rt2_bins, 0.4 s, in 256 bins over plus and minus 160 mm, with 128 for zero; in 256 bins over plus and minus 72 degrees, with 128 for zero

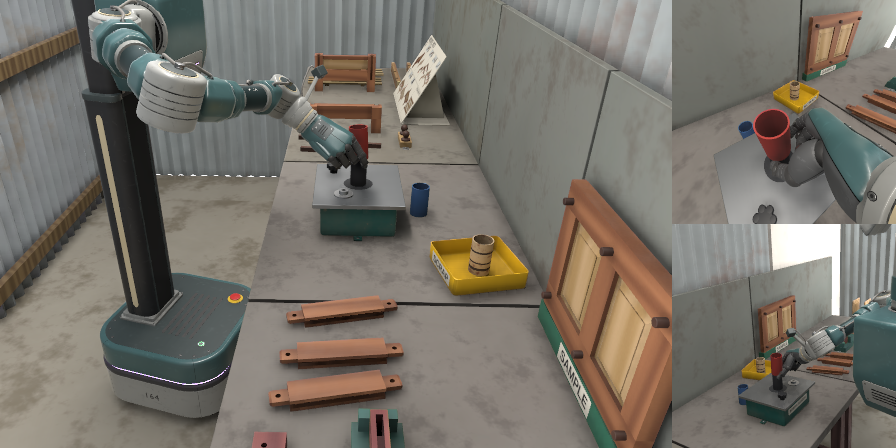R 541 -40 146, 37 50 -78, 81 -58 1, 20, tips 16 23 124, 14 70 125, 7 45 62, -10 43 56, -22 42 51. Base. Camera 827 -1179 634, -24 84 -48, 96 29 1

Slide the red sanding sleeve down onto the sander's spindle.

0 128 128 128 128 128 128 175 127 121 128 128 137 128 128 128 131 128 127 130 128 127 129 128 128 128
